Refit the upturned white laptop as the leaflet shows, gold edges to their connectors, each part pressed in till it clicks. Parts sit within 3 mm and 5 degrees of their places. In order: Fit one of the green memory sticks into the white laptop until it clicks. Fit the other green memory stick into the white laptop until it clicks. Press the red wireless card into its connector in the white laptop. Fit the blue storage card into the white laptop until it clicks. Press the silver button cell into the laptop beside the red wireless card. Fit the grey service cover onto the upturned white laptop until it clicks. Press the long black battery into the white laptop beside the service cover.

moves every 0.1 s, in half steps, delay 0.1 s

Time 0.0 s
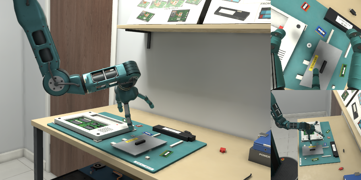C510 R504574529533586539574501433148t500416653i573542653m427542653e435535479

hold
E490497
E467491
E441483
E427479
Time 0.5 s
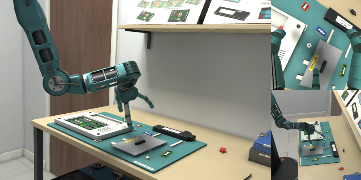C510 R504574529533586539574501433148t500416653i573542653m427542653e435535479

E436482
hold
hold
hold
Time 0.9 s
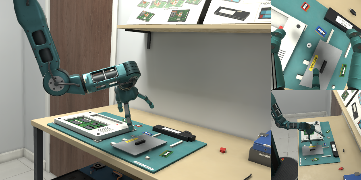C510 R504574529533586539574501433148t500416653i573542653m427542653e435535479

hold
hold
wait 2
R503498495501506490500t500505500i496498500m504498500
R510496486504516478500t500510500i491495500m509495500
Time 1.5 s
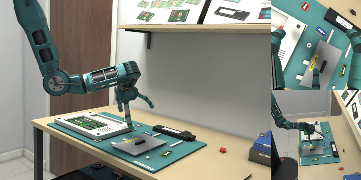C510 R504574529533586539574501433148t500416653i573542653m427542653e435535479

R532496457508534469500t500511500i490494500m510494500
R559496424511550466500t500509500i491495500m509495500
R582498397513560474500t500507500i491495500m509495500
R596500382511562488500t500505500i491495500m509495500
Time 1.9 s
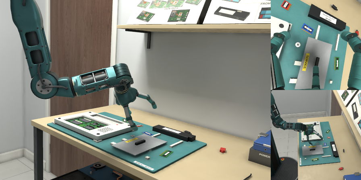C510 R512573520556576532557492418127t500428653i562536653m438536653e425538475

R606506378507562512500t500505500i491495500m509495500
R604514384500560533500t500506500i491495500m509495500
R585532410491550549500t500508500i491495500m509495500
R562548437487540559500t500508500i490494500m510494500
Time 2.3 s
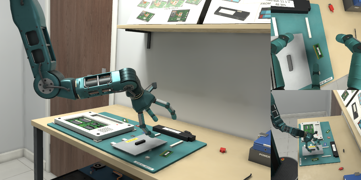C510 R532574495561578509517498402106t500435653i551530653m449530653e434536472

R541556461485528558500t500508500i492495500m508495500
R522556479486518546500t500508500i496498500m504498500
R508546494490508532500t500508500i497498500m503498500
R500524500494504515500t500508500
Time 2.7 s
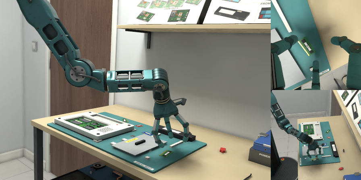C510 R541586485527596490497491400084t500445653i542524653m458524653e459524472

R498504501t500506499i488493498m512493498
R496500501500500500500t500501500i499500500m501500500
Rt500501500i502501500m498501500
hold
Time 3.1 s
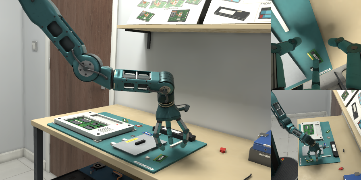C510 R541589484520597487496488401069t500453652i535520652m465520652e463520473

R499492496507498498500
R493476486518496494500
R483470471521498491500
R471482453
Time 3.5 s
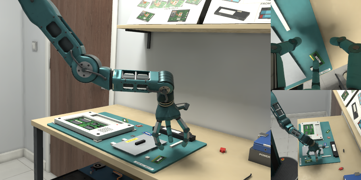C510 R541587484522597493497494400076t500453653i540523653m460523653e462522471

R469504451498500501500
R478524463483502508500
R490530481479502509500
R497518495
